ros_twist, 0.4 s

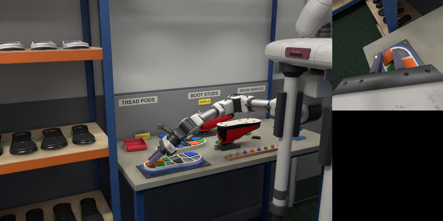R 365 641 61, 3 74 -67, 100 -3 1, 27. Base. Camera -907 768 597, 96 -15 -23, -16 -99 -2

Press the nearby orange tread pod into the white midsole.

twist: {linear: {x: 0.000, y: 0.001, z: -0.030}, angular: {x: 0.00, y: 0.00, z: 0.00}}
gripper: {position: 0.017}
cmd_vel: {linear: {x: 0.000, y: 0.000}, angular: {z: 0.000}}
